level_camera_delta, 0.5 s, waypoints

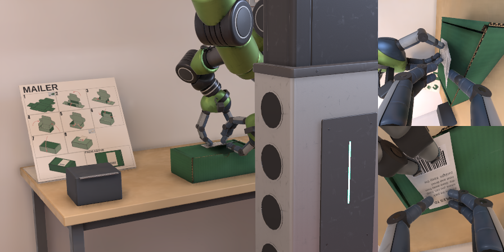R 69 404 1769, -1 100 3, -97 0 -23, 27, tips 0 -23 144, 12 21 145, -12 21 145. L 105 383 1695, -64 35 68, 16 93 -32, 19, tips 0 21 145, 12 -16 146, -12 -16 147. Base. Camera 492, -1 20 98, 100 3 0

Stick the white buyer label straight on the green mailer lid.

R501506499499500501507t500498501i500504501m500503501 L504502492500500500501t500499500i500500500m500500500 B500500500
